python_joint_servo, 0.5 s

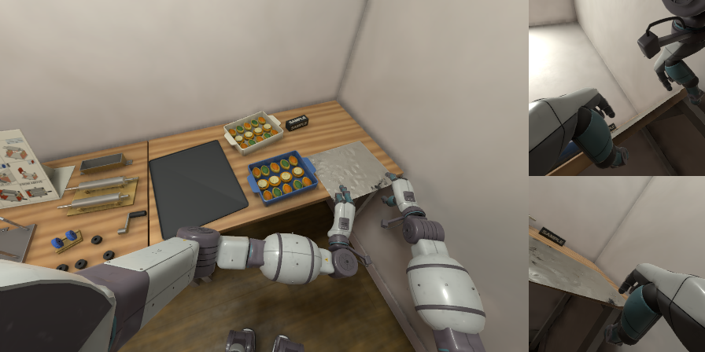R joints 5 26 3 96 24 -14 3, 675 -424 792, 62 -1 -78, 78 -1 62, 48, tips 22 18 154, 22 118 155, 9 54 93. L joints 43 5 -92 82 -62 -85 102, 577 -221 797, 83 1 -56, -56 0 -83, 44, tips 21 -22 153, 21 -118 155, 9 -54 93. Torso joints 548. Base. Head 9 53. Camera 129 12 1518, 59 9 -80, 15 -99 0
right.servo_j([0.083, 0.460, 0.050, 1.669, 0.417, -0.243, 0.046])
right.gripper.move(0.048)
right.move_thumb(0.022, 0.018, 0.154)
right.move_index(0.022, 0.118, 0.155)
right.move_middle(0.009, 0.054, 0.093)
left.servo_j([0.748, 0.094, -1.600, 1.434, -1.081, -1.489, 1.783])
left.gripper.move(0.044)
left.move_thumb(0.021, -0.022, 0.153)
left.move_index(0.021, -0.118, 0.155)
left.move_middle(0.009, -0.054, 0.093)
torso.move(0.548)
base.move(0.000, 0.000, 0.000)
head.move(0.156, 0.931)

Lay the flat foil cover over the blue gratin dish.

right.servo_j([0.094, 0.484, -0.018, 1.507, 0.440, 0.204, 0.050])
right.gripper.move(0.035)
right.move_thumb(0.022, 0.032, 0.154)
right.move_index(0.022, 0.119, 0.155)
right.move_middle(0.009, 0.055, 0.093)
left.servo_j([0.750, 0.043, -1.676, 1.249, -1.297, -1.587, 1.944])
left.gripper.move(0.032)
left.move_thumb(0.021, -0.035, 0.153)
left.move_middle(0.009, -0.054, 0.092)
